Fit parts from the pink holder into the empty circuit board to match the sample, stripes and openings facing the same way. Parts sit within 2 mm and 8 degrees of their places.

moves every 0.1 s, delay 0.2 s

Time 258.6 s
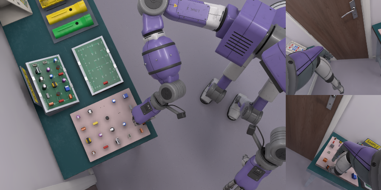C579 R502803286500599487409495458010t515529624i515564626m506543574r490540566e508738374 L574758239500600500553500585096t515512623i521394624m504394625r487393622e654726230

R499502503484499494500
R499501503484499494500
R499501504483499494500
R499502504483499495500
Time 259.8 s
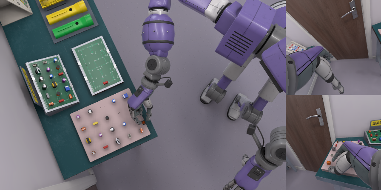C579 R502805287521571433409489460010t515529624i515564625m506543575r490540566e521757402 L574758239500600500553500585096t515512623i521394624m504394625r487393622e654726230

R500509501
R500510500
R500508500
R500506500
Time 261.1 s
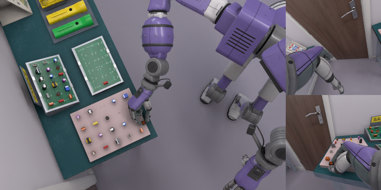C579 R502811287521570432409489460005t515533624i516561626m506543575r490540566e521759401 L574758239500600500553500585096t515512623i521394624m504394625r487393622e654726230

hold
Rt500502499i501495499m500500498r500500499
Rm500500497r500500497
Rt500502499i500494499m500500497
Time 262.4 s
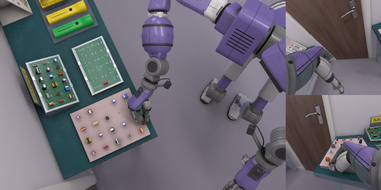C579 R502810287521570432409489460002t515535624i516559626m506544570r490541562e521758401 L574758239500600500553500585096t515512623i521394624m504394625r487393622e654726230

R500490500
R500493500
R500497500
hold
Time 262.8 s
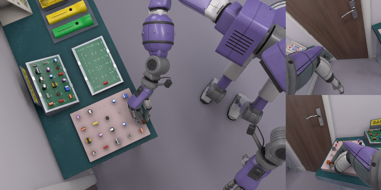C579 R502806287521570432409489460002t515535624i516559626m506544570r490541562e522758402 L574758239500600500553500585096t515512623i521394624m504394625r487393622e654726230

R500499500
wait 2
R500495500
R500488500
R500479501501500500500
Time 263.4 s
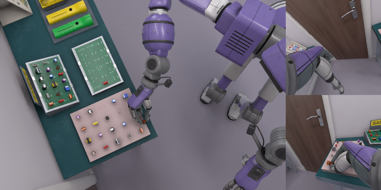C579 R502805287521570432409489460002t515535624i516559626m506544570r490541562e522758402 L574758239500600500553500585096t515512623i521394624m504394625r487393622e654726230

R498474503502500501500
R494480509506501502500
R490490516510502503500e504494507
R487496521514503504500e504495507
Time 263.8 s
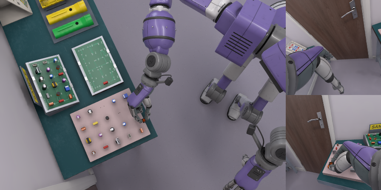C579 R501797288521571433409489460002t515535624i516559626m506544570r490541562e523757404 L574758239500600500553500585096t515512623i521394624m504394625r487393622e654726230

R485498524516503505500e503496504
R485497525517503506500e503497505
R485499525517503506500e501496502
R484498525516503505500t501504499i500497499r500501499
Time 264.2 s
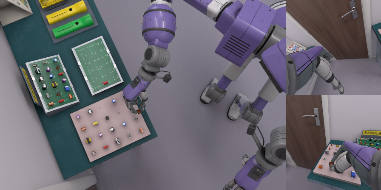C579 R496795296514583446408491462002t515535624i516559626m506544570r490541562e525755406 L574757239500600500553500585096t515512623i521394624m504394625r487393622e654726230

R484500525517503505500
R484499524517503505500
R484499524517502505500
R484499524517502505500
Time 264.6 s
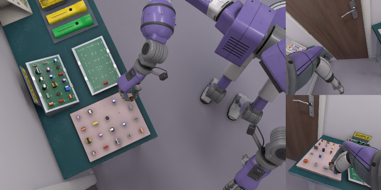C579 R489795308506594467407493464002t515535624i516559626m506544570r490541561e525754407 L574758239500600500553500585096t515512623i521394624m504394625r487393622e654726230

R485500525517503505500
R485500525517503505500
R484500524517502505500
R484500523516502506500
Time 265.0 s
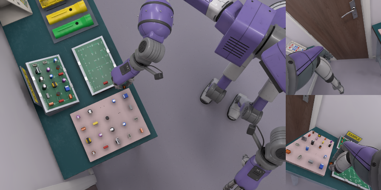C579 R482795320498600491406495466002t515535624i516559626m506544570r490541561e524753406 L574758239500600500553500585096t515512623i521394624m504394625r487393622e654726230

R484501524516502506500
R485501525516503506500
R485501525517503505500
R484501525517502505500
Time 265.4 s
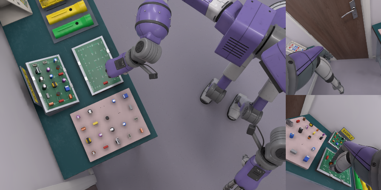C579 R475795331490598515405496468002t515535624i516559626m506544570r490541561e523752405 L574758239500600500553500585096t515512623i521394624m504394625r487393622e654726230

R484501524516502505500
R484501525517502506500
R485501525517502506500
R485501524516503505500
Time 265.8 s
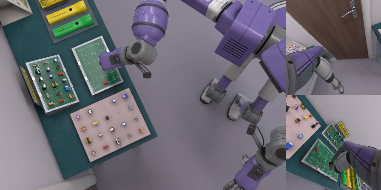C579 R469795343484591538405496470002t515535624i516559626m506544570r490541561e522751404 L574758239500600500553500585096t515512623i521394624m504394625r487393622e654726230

R485502524516503505500e496495496
R487506519513502504500
R491511514510501503500
R495519507
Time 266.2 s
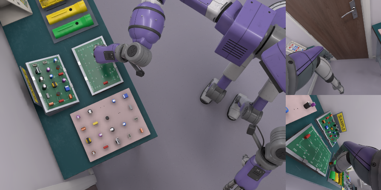C579 R462795354480578559404496473002t515535624i516559626m506544570r490541561e521750403 L574758239500600500553500585096t515512623i521394624m504394625r487393622e654726230

R498525503
R500522500
R501514500
R501507500500500500500
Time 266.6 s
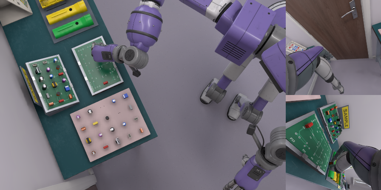C579 R459802358479572566404496474002t515535624i516559626m506544570r490541561e520750401 L574758239500600500553500585096t515512623i521394624m504394625r487393622e654726230

R500502500
hold
hold
hold
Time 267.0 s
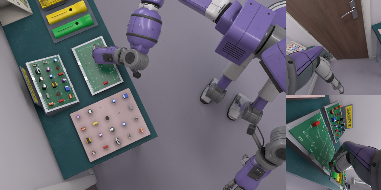C579 R460806358479572566404496474002t515535624i516559626m506544570r490541561e519750400 L574758239500600500553500585096t515512623i521394624m504394625r487393622e654726230

R500499500500501500500
R499500500500502500500
R498501499500503500500
R499503499500503500500
R499502500500502500500
hold
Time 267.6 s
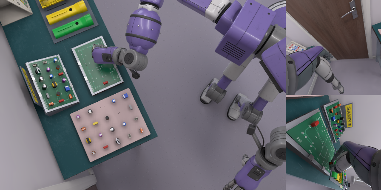C579 R459806358480572567403496476002t515535624i516559626m506544570r490541561e518750399 L574758239500600500553500585096t515512623i521394624m504394625r487393622e654726230

R500500500
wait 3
R500501500
R501501499500501500500
R501502499
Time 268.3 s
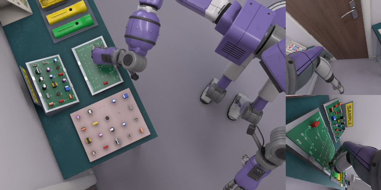C579 R459806358482572567403496478002t515535624i516559626m506544570r490541561e518749398 L574758239500600500553500585096t515512623i521394624m504394625r487393622e654726230

R500502499
R499502500
R499501500
R501501500
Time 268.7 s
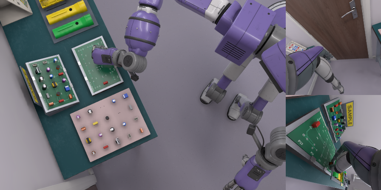C579 R459807358482572568402496479002t515535624i516559626m506544570r490541561e517749398 L574758239500600500553500585096t515512623i521394624m504394625r487393622e654726230

R502501500
hold
R500501501
R499501500
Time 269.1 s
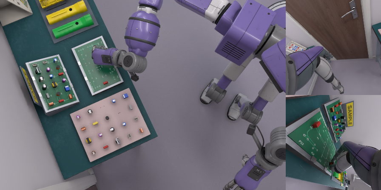C579 R460807357482572567402496479002t515535624i516559626m506544570r490541561e517749398 L574758239500600500553500585096t515512623i521394624m504394625r487393622e654726230

hold
hold
hold
hold
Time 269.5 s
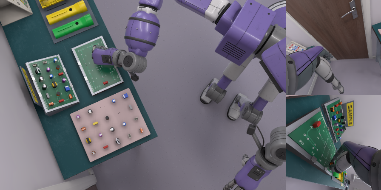C579 R459808358482572568402496479002t515535624i516559626m506544570r490541561e517749398 L574758239500600500553500585096t515512623i521394624m504394625r487393622e654726230

R500499500
R500498500
R500498500
hold
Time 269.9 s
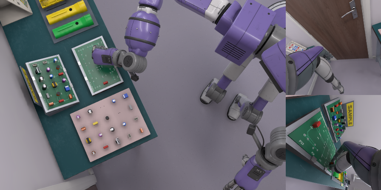C579 R459807358482572567402496479002t515535624i516559626m506544570r490541561e517749398 L574758239500600500553500585096t515512623i521394624m504394625r487393622e654726230

hold
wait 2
R499500501501501501500
R499500501503501501500
R498500500504501501500
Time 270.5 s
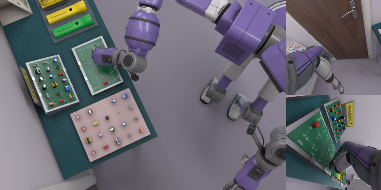C579 R459807358482572568402496479002t515535624i516559626m506544570r490541561e517749398 L574758239500600500553500585096t515512623i521394624m504394625r487393622e654726230

R499501500503501500500
R499501500502501500500
hold
hold
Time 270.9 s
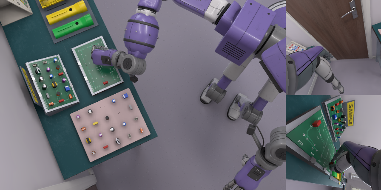C579 R459807358483568571402496480002t515535624i516559626m506544570r490541561e516749396 L574758239500600500553500585096t515512623i521394624m504394625r487393622e654726230

hold
hold
R501501500500497500500
R502503500500495500500
R501503500500496500500
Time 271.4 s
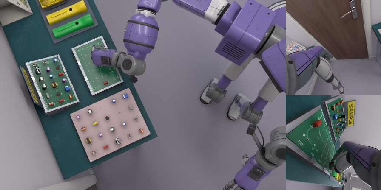C579 R459807358482568571402496480002t515535624i516559626m506544570r490541561e516749395 L574758239500600500553500585096t515512623i521394624m504394625r487393622e654726230

R499502500
R500501501
R502500501
R501500500
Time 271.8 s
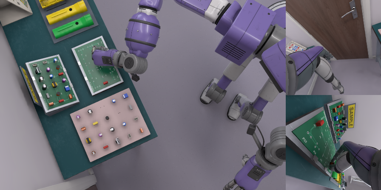C579 R459808358479568570403496475002t515535624i516559626m506544570r490541561e517749397 L574758239500600500553500585096t515512623i521394624m504394625r487393622e654726230

R499501500
hold
hold
hold
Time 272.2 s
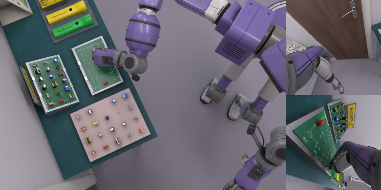C579 R459808358479568570403496475002t515535624i516559626m506544570r490541561e517750397 L574758239500600500553500585096t515512623i521394624m504394625r487393622e654726230

hold
hold
R500499500
R500498500
R500498500
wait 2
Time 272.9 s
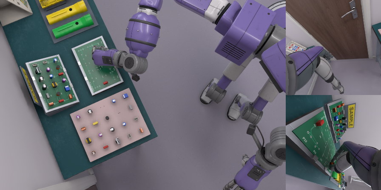C579 R459808358479568570403496475002t515535624i516559626m506544570r490541561e517750397 L574758239500600500553500585096t515512623i521394624m504394625r487393622e654726230

hold
hold
R499500500501500500500
R498500500503501501500
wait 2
